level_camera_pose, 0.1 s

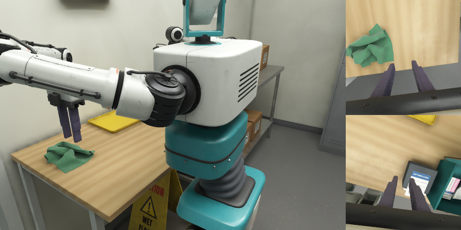R 6 342 1091, 0 100 1, 44 -1 90, 30. L -341 381 738, 0 100 0, 82 0 -57, 44. Base. Camera 536, 0 38 92, 100 1 0
R502585523500600501544499590030 L415595434500600500582500443044 B500500500

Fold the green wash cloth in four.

R494587516500600500532500595030 L414596433
